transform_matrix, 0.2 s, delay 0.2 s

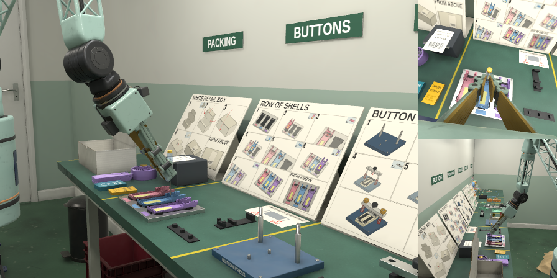R 448 -559 895, 57 5 -82, 8 -100 -1, 11. Camera -4 -1572 1142, 49 86 -15, 87 -50 0
matrix: 0.818 0.076 0.571 0.448 0.057 -0.997 0.051 -0.559 0.573 -0.009 -0.820 0.895; gripper: 0.011

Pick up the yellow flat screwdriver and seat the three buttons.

matrix: 0.817 0.074 0.572 0.448 0.056 -0.997 0.048 -0.559 0.574 -0.007 -0.819 0.884; gripper: 0.000
